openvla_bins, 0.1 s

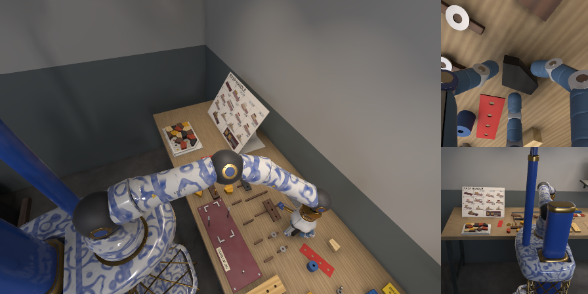R 300 337 810, -4 68 73, 88 -32 35, 43, tips 0 -29 146, 26 15 146, -26 15 146. Base. Camera 842, 4 -68 -74

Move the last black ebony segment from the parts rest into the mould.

128 128 128 128 128 128 62 128 129 128 127 128 128 129 128 128 128 128 128
